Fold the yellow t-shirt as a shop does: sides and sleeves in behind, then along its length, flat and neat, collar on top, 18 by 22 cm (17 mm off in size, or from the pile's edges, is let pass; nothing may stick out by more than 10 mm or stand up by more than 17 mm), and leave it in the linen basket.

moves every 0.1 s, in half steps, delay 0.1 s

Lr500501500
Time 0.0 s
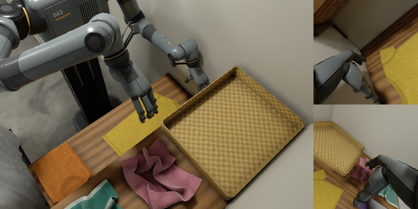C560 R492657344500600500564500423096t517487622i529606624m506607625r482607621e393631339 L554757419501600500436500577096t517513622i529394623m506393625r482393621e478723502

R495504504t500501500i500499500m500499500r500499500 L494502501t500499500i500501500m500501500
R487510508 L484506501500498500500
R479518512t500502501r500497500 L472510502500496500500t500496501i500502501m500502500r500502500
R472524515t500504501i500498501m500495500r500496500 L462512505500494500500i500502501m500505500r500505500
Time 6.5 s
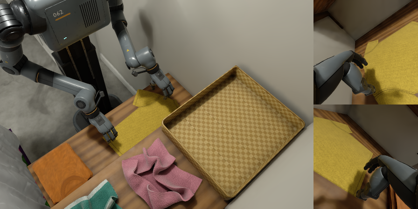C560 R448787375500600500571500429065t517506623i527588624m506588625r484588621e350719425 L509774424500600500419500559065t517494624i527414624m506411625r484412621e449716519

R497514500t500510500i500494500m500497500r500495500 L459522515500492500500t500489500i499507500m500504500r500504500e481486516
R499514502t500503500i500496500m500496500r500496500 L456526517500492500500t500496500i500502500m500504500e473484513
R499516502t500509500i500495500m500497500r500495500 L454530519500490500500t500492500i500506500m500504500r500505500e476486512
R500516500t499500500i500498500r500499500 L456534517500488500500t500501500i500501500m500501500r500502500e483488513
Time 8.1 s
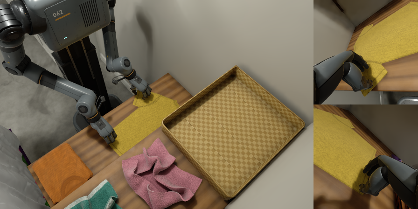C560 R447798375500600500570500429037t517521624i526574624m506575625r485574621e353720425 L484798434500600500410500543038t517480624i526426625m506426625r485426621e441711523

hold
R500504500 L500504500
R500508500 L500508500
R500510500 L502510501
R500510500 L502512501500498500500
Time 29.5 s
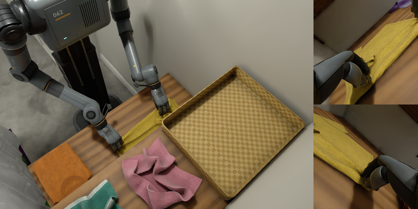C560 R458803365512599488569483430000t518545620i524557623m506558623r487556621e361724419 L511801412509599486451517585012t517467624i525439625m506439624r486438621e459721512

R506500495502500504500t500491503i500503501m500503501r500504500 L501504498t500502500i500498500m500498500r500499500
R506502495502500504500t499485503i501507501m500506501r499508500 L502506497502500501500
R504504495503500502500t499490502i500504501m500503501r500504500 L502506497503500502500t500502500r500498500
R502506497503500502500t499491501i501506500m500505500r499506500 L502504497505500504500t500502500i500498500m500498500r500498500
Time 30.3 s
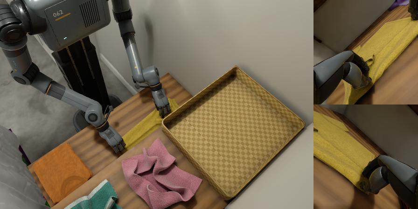C560 R460804363509599491570488430020t516529623i525565624m506565624r486566621e363724415 L512803411507599489450513586019t517471624i525436625m506435624r486435621e462721510

hold
Rt500499500i500501500
Rm500502500 L500502500
R500502500498500499500t500498500i500502500m500503500r500501500 L500504500498500499500t500503500i500498500m500498500r500498500
L501504498
R501500498502500501500t501498500i500502500m500503500r500502500 L502504497502500501500t500504500i500498500
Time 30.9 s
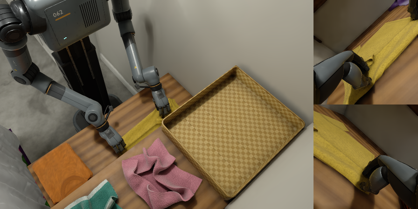C560 R460804364509599491570487430024t516527623i525567624m506568625r486567621e363724416 L512803411507599488451514586021t517472623i525434625m506434624r486434621e461721510

L504504495503500502500t500506500i500497500m500497500r500497500
R504500498t500498500r500502500 L504504495505500504500
R504500498502500501500i500501500 L504504495t500507500i500496500m500496500r500496500
Rt500498500i500502500r500502500 L504502495503500502500t500506500
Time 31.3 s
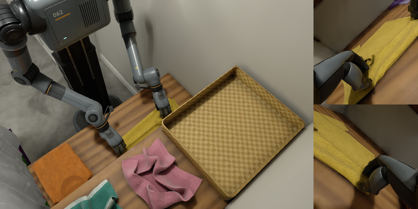C560 R460804363508599492570488429027t517526623i525568624m506570624r485569621e363724415 L513803410505599491450511586029t517476623i526431625m506431624r485431621e464722509

R502500497 L501502496t500508500i500496500m500496500r500496500
R502500497502500501500t500498500i500502500m500501500r500502500 L501502496502500501500
L502502497502500501500t500508500i500496500m500495500r500496500
R503500500t500498500i500501500m500501500 L504502495m500497500
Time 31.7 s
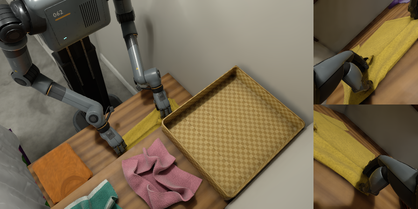C560 R460804363508599493570490429030t517524623i526570624m506570624r485571621e363724414 L513803409504600492450509586039t517482623i526427625m506427624r485427621e466722509

R503500500500500503500m500501500r500501500 L504502495t500509500i500495500m500495500r500496500
R501500498t500498500i500502500m500502500r500502500 L502502497502500501500i500497500m500497500
R501500498 L502502497t500508500i500495500m500496500r500495500
R501500498t500498500i500502500m500502500r500502500 L502502497t500506501m500497500
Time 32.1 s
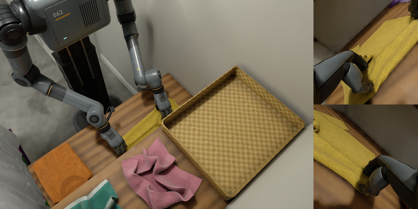C560 R461804362507600493570490429034t517522623i526572624m506572624r485572621e364724413 L514803408504600493450508586050t517489623i526422625m506422624r485422621e467722508

R501500498 L502502497t500507500i500496500m500496500r500495500
R501500498t500498500i500502500m500502500r500501500 L502502497i500497500m500497500
R502500497502500501500m500501500r500501500 L502504497t500507500i500496500m500496500r500496500
Rt500498500i500502500m500502500r500502500 L501502496502500501500i500496500m500496500r500497500
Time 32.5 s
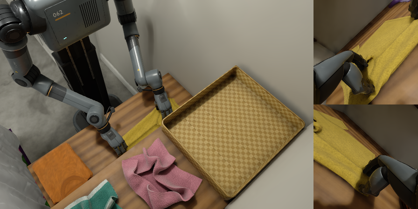C560 R461804362506600494570491429037t517520623i526574624m506574625r485574621e364725412 L514803407504600493450508586058t517493623i527418625m506418624r484417621e468723507

Rm500501500 L502502494t500507500i500495500m500495500r500496500
R503500500 L504502495
Lt501503500
hold
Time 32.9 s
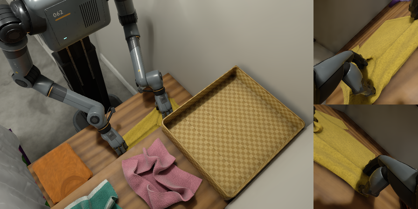C560 R462804362506600494570491429039t517519623i526575624m506575625r485575621e365725412 L515803407503600494450506586068t517497623i527414625m506414624r484414621e469723506

Lt500497500i500502500m500501500r500503500
Lt500490501i500505500m500503500r501506500
Lt500487500i500506500
L501502498t500491500i500503500r500501500
L502504497500500500500t500499500i500497500m500498500r500496500
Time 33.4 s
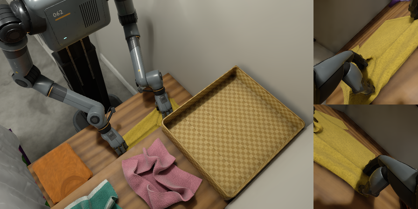C560 R461804362506600494570491429039t517519623i526575624m506575625r485575621e365725412 L515803407503600494450506586056t517489624i527418625m506416624r484419621e469723506

Lt500508500i501491500m500493500r499491500
L502502494t500503500i500497500m500499500r500497500
L502502494500500500500t500508500i501495500m500496500r499494500
L504504495t501506500i500499500m500499500r500498500
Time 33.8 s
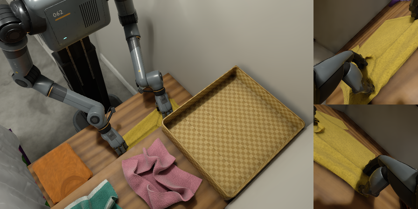C560 R461804362506600494570491429039t517519623i526575624m506575625r485575621e365725412 L515803406503600495450506586063t516492624i527413625m506413624r484413621e469723505

L504504495t501512499i501493500m500493500r499493500
L502502497500500500500t501507500i500498500m500498500r500498500
L501504496t501511499i501494500m500494500r499494500
L501504496i500497500m500497500r500498499
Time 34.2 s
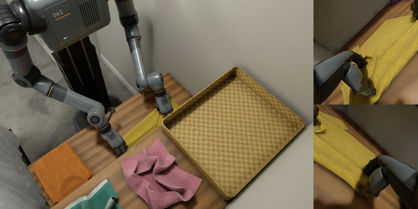C560 R461804362506600494570491429039t517519623i526575624m506575625r485575621e365725412 L516803405503600496450505586076t517501624i528408625m506408624r483408622e470723504

L501502496t501512498i501492500m500492500r499493499
L502502497t500507499i500495500m500495500r500497500
L504502495t500510497i501491499m500490500r499493500
L504502495t500505498i500497500m500493500r500497500
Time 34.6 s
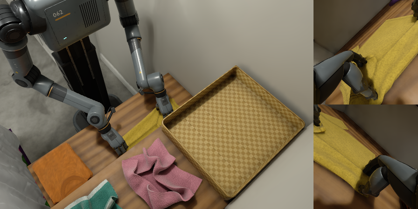C560 R461804362506600494570491429039t517519623i526575624m506575625r485575621e365725412 L516803404503600496450505586092t517510623i528401625m506402625r483402621e471723503

L502502494t500508497i500496499m500490499r499494500
L502502494t500504498i500501500m500493499r500498500
L504502495t500506497i500497499m500489499r500495500
L504502495t500502498m500490499
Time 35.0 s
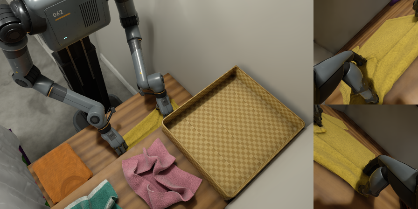C560 R461804362506600494570491429039t517519623i526575624m506575625r485575621e365725412 L517804403503600495450506586096t517515620i529399625m506395624r482397621e471724502

Lt500501500i501494498
L502500497502500501500t500497502i500498499r500499500
L502496497506500505500t500496503m500499500
L501492496511500508500m500501500e532496496
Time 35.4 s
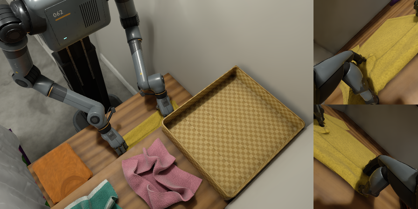C560 R462804362506600494570491429039t517519623i526575624m506575625r485575621e365725412 L517804402502600496450504586096t517515620i529394623m506387624r482393621e473724501

L502492494514500508500m500502501
L505492494513500507500m500503501
L507494487508502506500m500504501
L507496483506502505500m500504500
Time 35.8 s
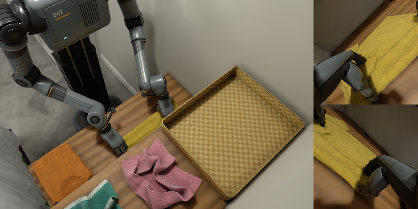C560 R462804362506600494570491429039t517519623i526575624m506575625r485575621e365725412 L518802401497600505450494586096t517513622i529394623m506389624r482393621e478723499

L510498480505500504500m500503500
L512498479503500502500
L512500479
L512500479
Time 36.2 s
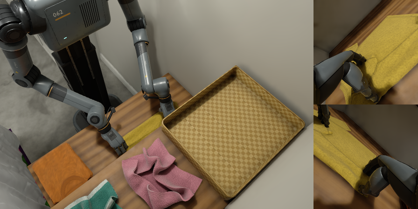C560 R461804362506600494570491429039t517519623i526575624m506575625r485575621e365725412 L520801397495600508451491586096t517513622i529394623m506394625r482393621e482723494

L510500483
L509502484m500499500
L508502486
L507500487m500498500
